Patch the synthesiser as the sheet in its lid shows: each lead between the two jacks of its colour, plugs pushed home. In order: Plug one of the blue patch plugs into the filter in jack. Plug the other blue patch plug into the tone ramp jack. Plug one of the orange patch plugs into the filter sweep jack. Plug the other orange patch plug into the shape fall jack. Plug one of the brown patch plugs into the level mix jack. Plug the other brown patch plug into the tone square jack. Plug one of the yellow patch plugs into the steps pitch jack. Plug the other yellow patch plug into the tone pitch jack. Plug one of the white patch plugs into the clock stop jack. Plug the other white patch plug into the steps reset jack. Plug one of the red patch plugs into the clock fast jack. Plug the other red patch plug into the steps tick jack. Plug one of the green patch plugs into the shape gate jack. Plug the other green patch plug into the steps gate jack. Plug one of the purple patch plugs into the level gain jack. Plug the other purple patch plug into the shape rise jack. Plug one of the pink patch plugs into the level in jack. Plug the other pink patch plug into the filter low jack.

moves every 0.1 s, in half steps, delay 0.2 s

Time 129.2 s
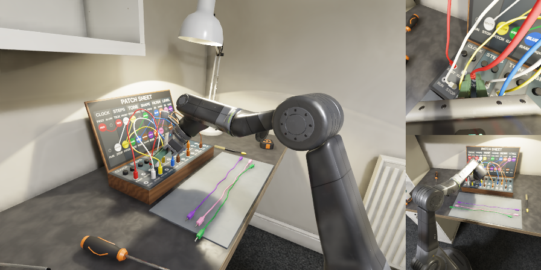C519 R458585420431572493489500599010e550523348

R500500500
R500506502
R502512502
R502516500500500498500
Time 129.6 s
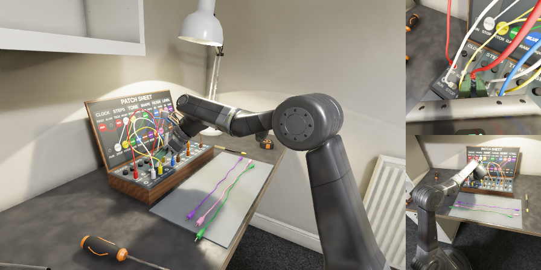C519 R458585421431572493489500599010e550523348

R500514500
R500508498
hold
hold
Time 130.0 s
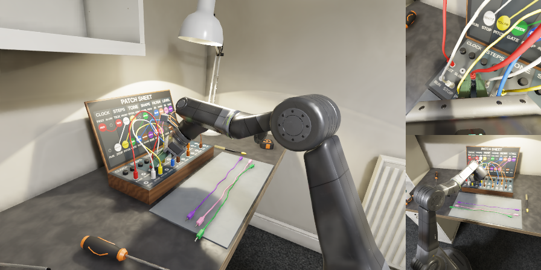C519 R458588421432573493489500599010e549523349

hold
hold
hold
hold
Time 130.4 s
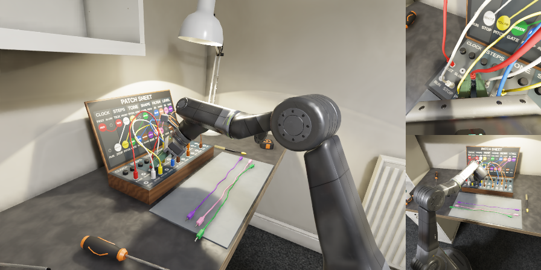C519 R458588421432573493489500599010e549523349

hold
R500516500500500498500
R498528500501500496500
R500534500
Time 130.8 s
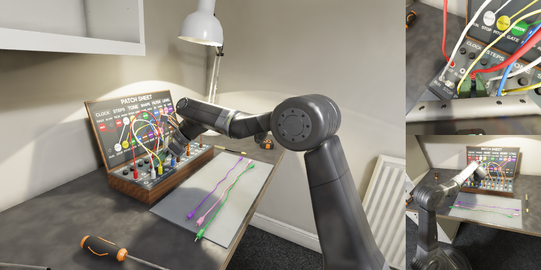C519 R458588421432573493489500599010e549523349

R500540500499502494500
R500542500
hold
hold
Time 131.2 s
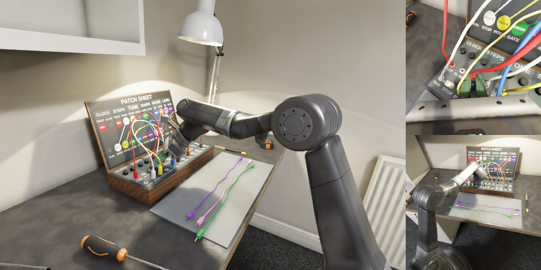C519 R458589421431572494490499599010e549523349

hold
R498530500498500487500
R498520500499500484500
R498508500499500482500
R498500500501500486500
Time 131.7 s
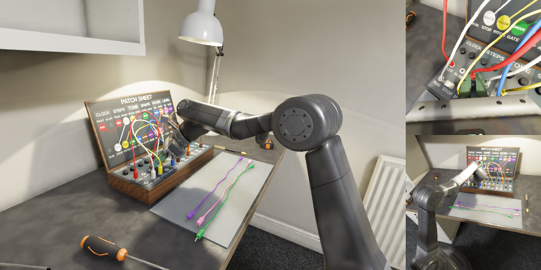C519 R458589421431572494490499599010e549523349

R500504500500500492500
R500514500501500496500
R500520500
R500524500501500496500
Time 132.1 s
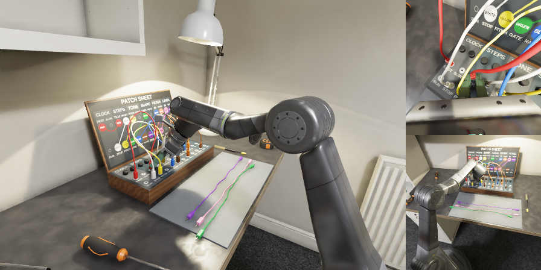C519 R458589421438578493489500599010e547525349

R500524500
hold
hold
R500526500
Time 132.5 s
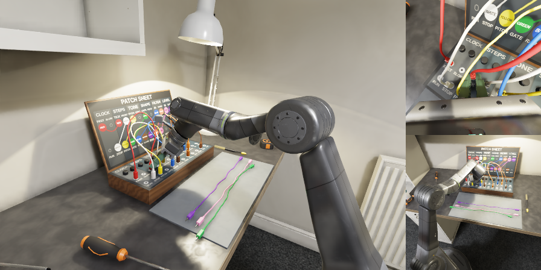C519 R458590421438578494489499599010e546524349

R500528500
R500530500499500494500
R500528500
hold
hold
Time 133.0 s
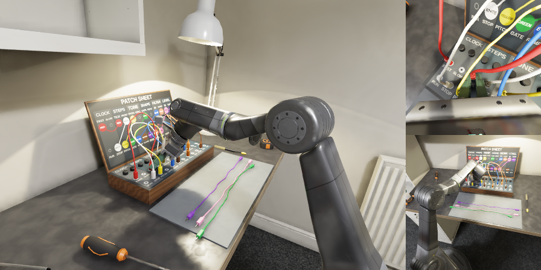C519 R458591421438578494489499599010e546525349

R500512500
R500504500501500496510
R502500500500500498504
R504498501
R516480501
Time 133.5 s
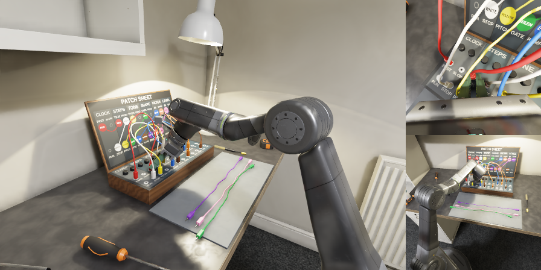C519 R458591421439579494489500599010e546525349

R534456503502500498503
R560432506503498496500
R580430509505496493500
R600454519512488478500
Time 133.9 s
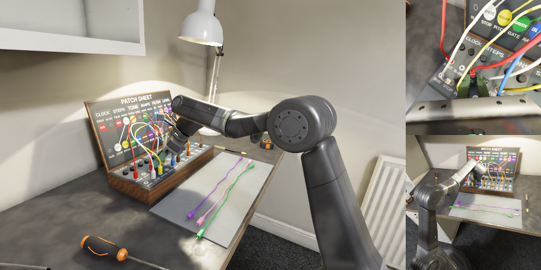C519 R461587421439579494489499599014e548523348

R613486526521478463500
R618506533525474456500
R620512533525474454500
R619516535528474452500
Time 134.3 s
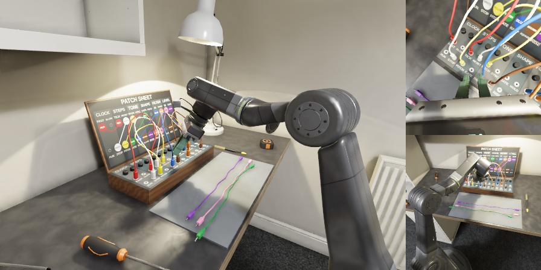C519 R481577426452588497480493598017e555520346

R619516535528474450500
R619514535528472450500
R619512537528472452500
R619510537528474452500
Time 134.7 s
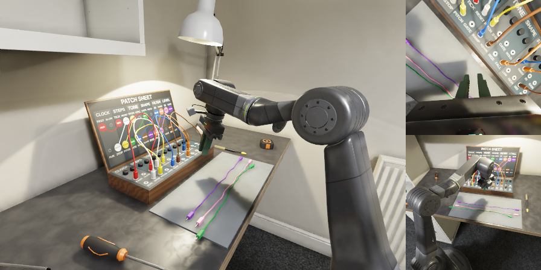C519 R506580433483598509458485590017e558518345

R617510537528474452500
R615512537528472452500
R609520537528472452500
R594542532527476454500
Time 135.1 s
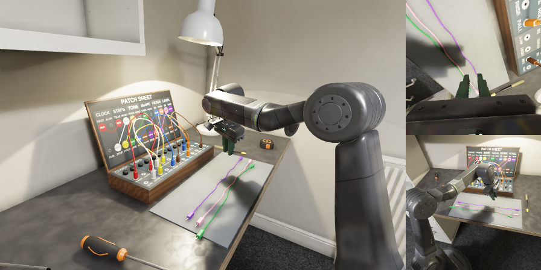C519 R531582441513595528437486576017e562516342

R570562526524478458500
R542566514518482469500
R517556505512488482500
R504530501506494491500
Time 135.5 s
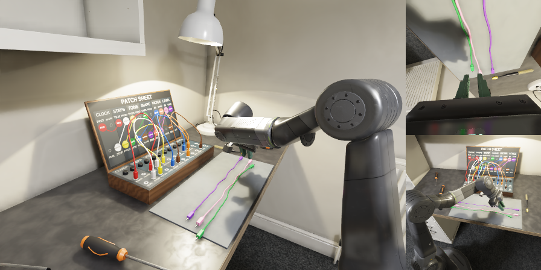C519 R550590448535580549421496562017e566514341

R500510498
hold
hold
R509500516500508500500
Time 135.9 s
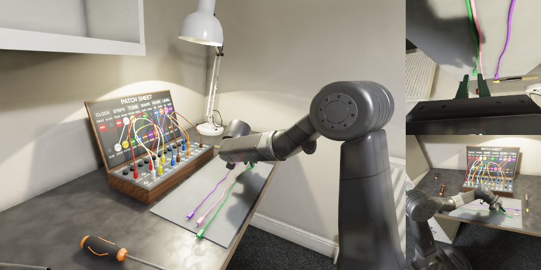C519 R553598449539574555418500557017e564515342

R517504530502518500500
R520514534502518500500
R519520530502512500500
R518524524500506500500
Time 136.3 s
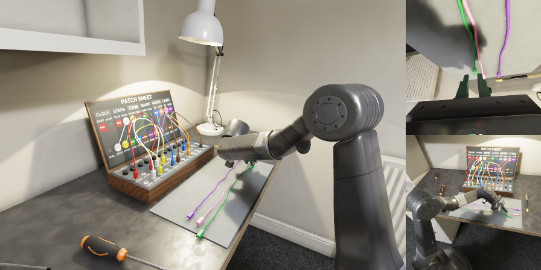C519 R555599453543574552423500564017e563517346

R515526517
R511516508
hold
hold
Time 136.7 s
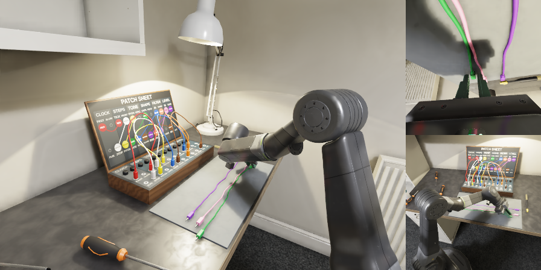C519 R558604458545574550425500567017e562520352

R500498498500500500483
hold
hold
hold
hold
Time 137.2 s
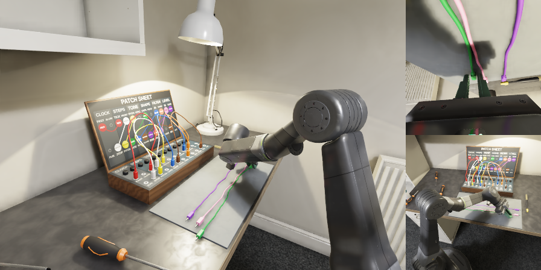C519 R558604458545574550425500567017e562520353

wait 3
R498486498500506512500
R498472498497514524500
R497456495495524536500
R495448495491530545500
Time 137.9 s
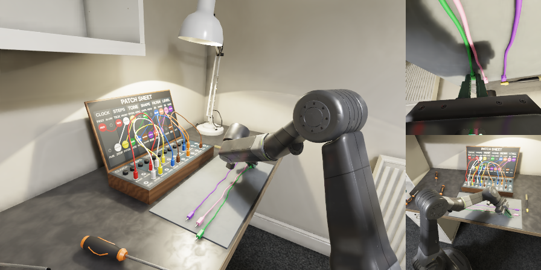C519 R558603458543575549426498568010e562520352

R493440495490532551500
R491438494492532553500
R491436494492534551500
R491436494492534551500
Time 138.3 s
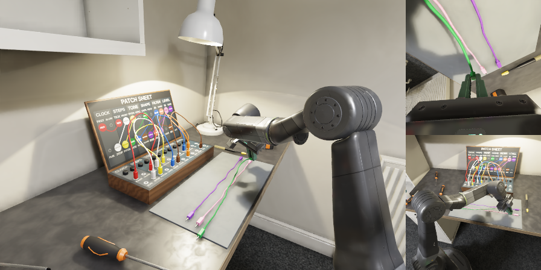C519 R557593458526589538445482581010e567518350

R489438496492532553500
R483440493492532553500
R464452487492534553500
R439468480492534553500
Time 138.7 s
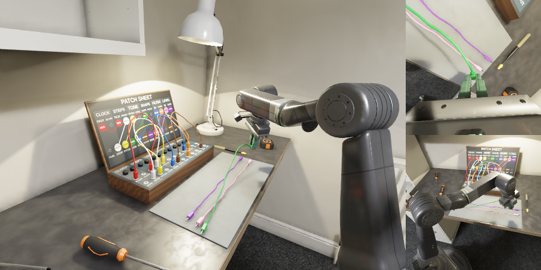C519 R555580457498596529476471593010e572516349

R408492468492532549500
R386512458493528548500
R374524455493528546500
R372526455493528546500
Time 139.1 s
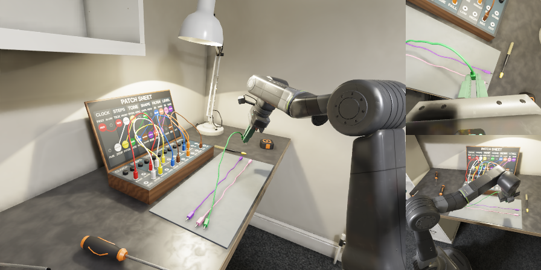C519 R543573453469591528510474596010e575514345

R370528455493528546500
R372526457494526544500
R372524475495522536500
R372522500497516528500
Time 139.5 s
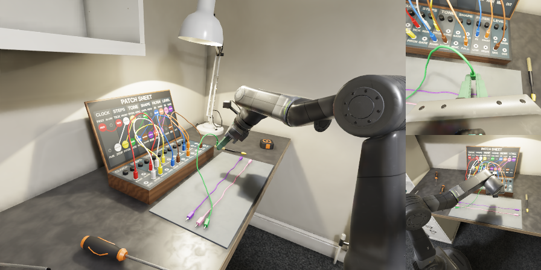C519 R515579444447578532537487592010e572512337

R379518527499510516500
R391512546501504506500
R416508547
R441506533
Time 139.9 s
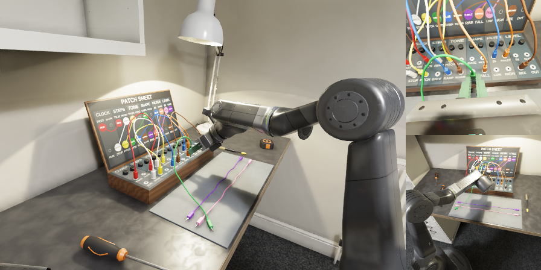C519 R489583443436568537550500587010e564515341

R470500517
hold
R502498500
hold
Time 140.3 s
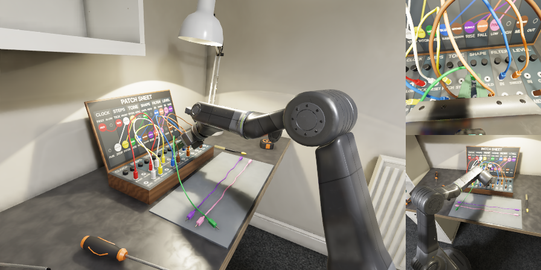C519 R475585450436567537550500586010e555521349

hold
hold
R500508500
R500516500498500502500
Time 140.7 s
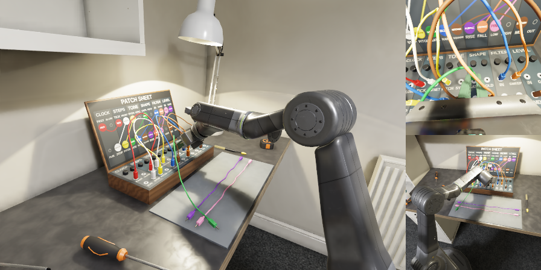C519 R475585451436567538550499587010e555521349

R500520500
R502516500498500500500
R502512500
R500508500500500498500
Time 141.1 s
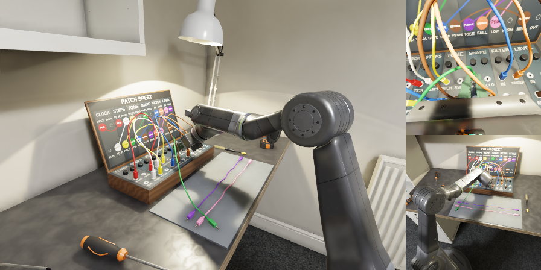C519 R475588451435567537550501587010e555521350

hold
hold
hold
R500514500498500498500
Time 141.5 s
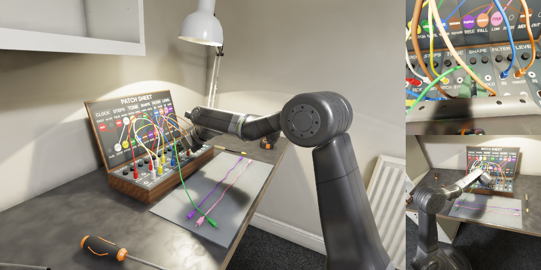C519 R475589451436567537550500587010e554522350

R500526500499500496500
R500532500497500495500
R500536502
R500530502
R500530502495500493500
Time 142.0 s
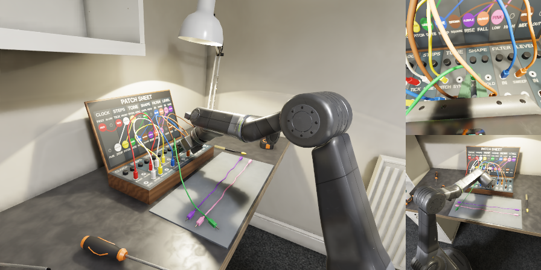C519 R475591451436567537550500587010e554522351

hold
hold
R500516500497500495500
R500506500498500498510
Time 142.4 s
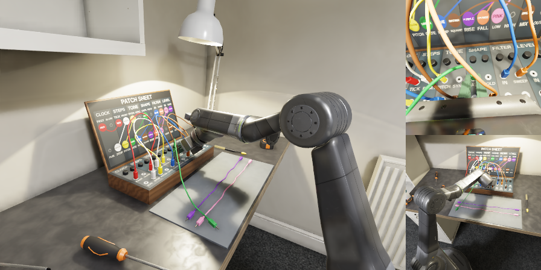C519 R475591451436567537550500587010e554522351

R502502500498500498507
hold
hold
R503496496500500500500
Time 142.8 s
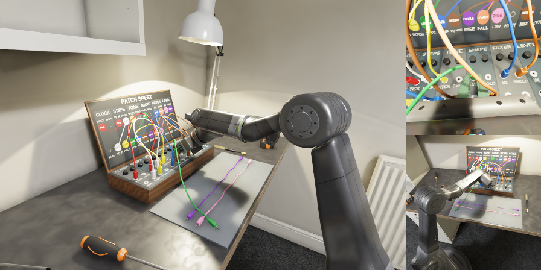C519 R475591451436567536550500587020e554522350

R517480487
R537460477
R558442462496502497500
R569438446491506494500
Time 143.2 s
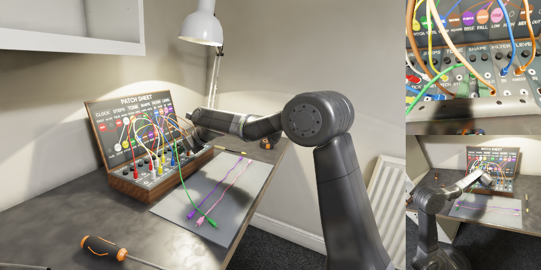C519 R477589449436568536550500587017e555521350

R563458427477512483500
R552486410462520474500
R541504406455526469500
R537508405454526467500
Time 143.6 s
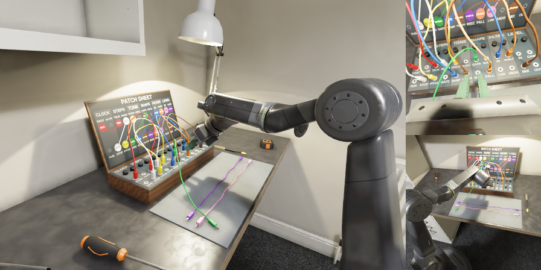C519 R490579437444576532555506583017e564514338

R537510405454526467500
R537510403453526469500
R537508403453526469500
R535504403453526469500
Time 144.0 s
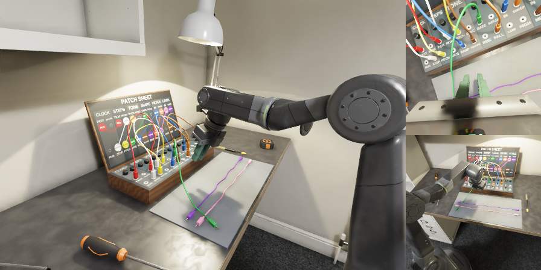C519 R498580417468594512573516567017e565512332

R533504403453526469500
R533506404453526469500
R530512416454526467500
R524516429453524469500
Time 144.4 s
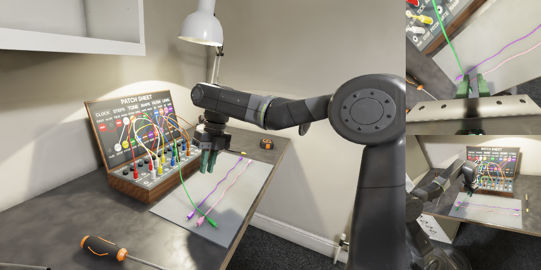C519 R506582397489598484587517545017e564512330

R516524448453524469500
R511528463457524471500
R506528479468518477500
R504518489482510488500
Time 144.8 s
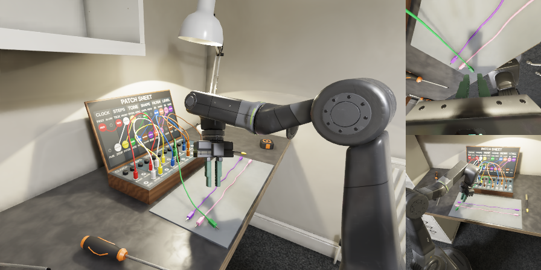C519 R511586384505588453597507524017e560514334

R501508494493504497500
R503500496498502500500
hold
hold
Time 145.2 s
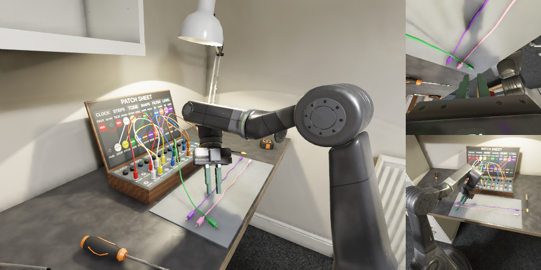C519 R511589382508582443599502517017e556517340

R498508491500488500503
R495516483500476500500
R494522478500468498500
R494520478500468498500
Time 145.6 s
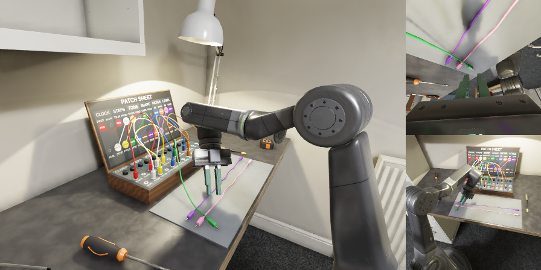C519 R511590381512581443597502522017e555517340

R494520478498468498500
R496518481498468500500
R496518481498466500500
R496518481498468498500
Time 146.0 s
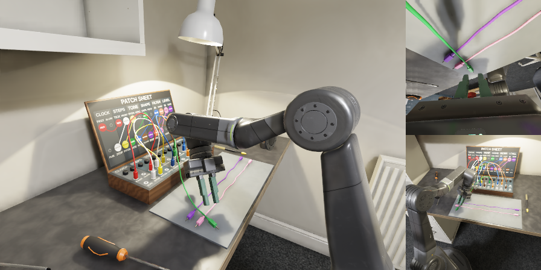C519 R509595376526581447590501544020e550518339

R498520481498474498500
R504526480498482498500
R512530480500490500500
R513530484
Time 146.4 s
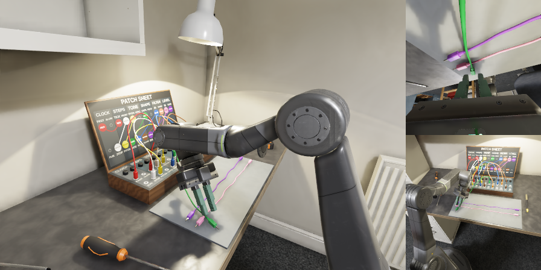C519 R508599373537580453578500562020e546519337

R510516490
hold
hold
R500500500500500500480
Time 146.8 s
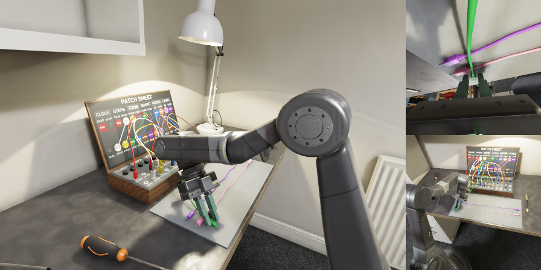C519 R510604370539580454576500565020e546519335

hold
hold
hold
hold
hold
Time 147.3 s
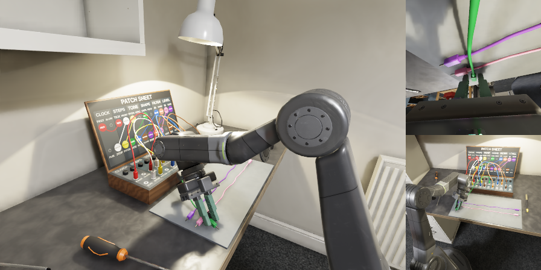C519 R510604370539580454576500565020e546519335

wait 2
R499484504508498510500
R494468509517496520500
R491448515526492532500
R488436520533490539500
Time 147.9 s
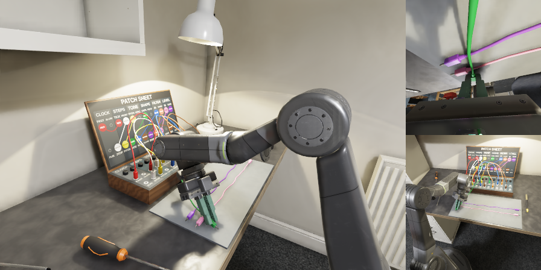C519 R510604370537581456576501565010e547518335

R486426522536490544500
R484424521538490546500
R484422521538490546500
R486420522538490546500
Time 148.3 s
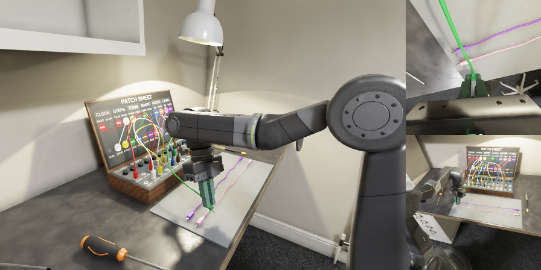C519 R507591374516596477571505570010e561511324

R483422527540490546500
R479430533540490546500
R470452549538490546500
R460480568538490546500
